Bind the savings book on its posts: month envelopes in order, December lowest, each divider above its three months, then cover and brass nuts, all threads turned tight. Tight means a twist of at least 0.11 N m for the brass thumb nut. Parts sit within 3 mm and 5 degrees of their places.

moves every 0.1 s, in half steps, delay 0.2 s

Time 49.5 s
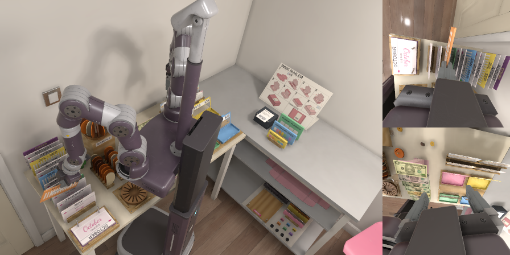C545 R508762597500600500544500590094e512651554 L397789439457590500438470572002e428669438

L492502461504502538500
L497508464509502537500
L505512468513504536500
L513516474519506534500
L520520484525510529500
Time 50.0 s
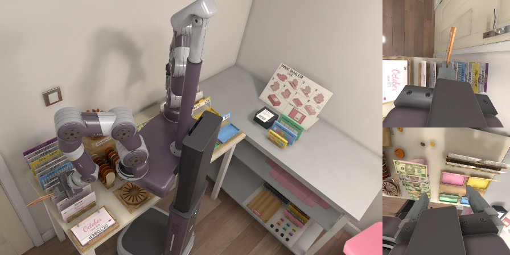C545 R508762597500600500544500590094e512651554 L394790429428569505454447571002e427684418

L527522492529512523500
L533524500529514518500
L539524505531516514500
L546526507533518510500
L552530507534518504500
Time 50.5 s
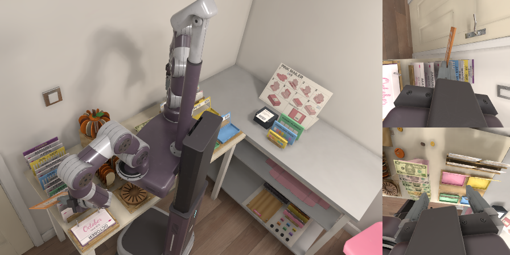C545 R508762596500600500544500590094e512651554 L401796426416547528475422558002e441705390

L555532505533520500500
L560534501532522498500
L569542494530522496500
L574548484531520494500
L573554470526518495500
